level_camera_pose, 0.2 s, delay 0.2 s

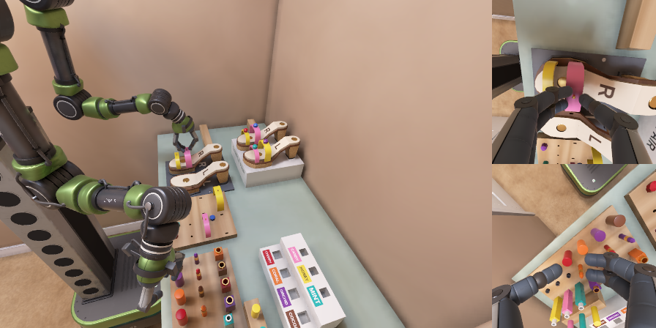R -163 591 236, 0 100 0, 32 0 95, 28, tips 0 -24 129, 12 22 130, -12 22 131. L -234 620 835, 0 100 0, 96 0 28, 12, tips 0 16 145, 12 -11 145, -12 -15 146. Base. Camera 1539, 3 64 77, 100 -5 0
R459648309500600500532500595028t500500500i500500500m500500500 L441655459500600500596500528012t500500500i500500500m500500500 B500500500

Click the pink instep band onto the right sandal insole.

L443651454500600500596500528021t500504500i500490503m500496501
